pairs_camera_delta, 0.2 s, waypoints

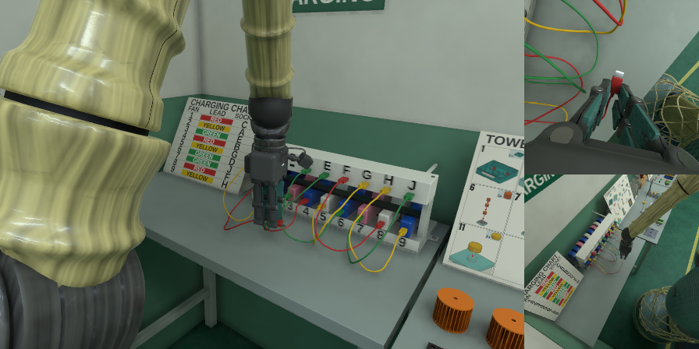R 13 87 758, -2 94 34, -38 31 -87, 15. Base. Camera 435, 2 -94 -34

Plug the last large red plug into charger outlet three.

position x=+4 y=-36 z=+9 rotation rx=+0.4 ry=-16.9 rz=-6.2 grip=-6 | base forward=+0 left=+0 turn_left=+0.0
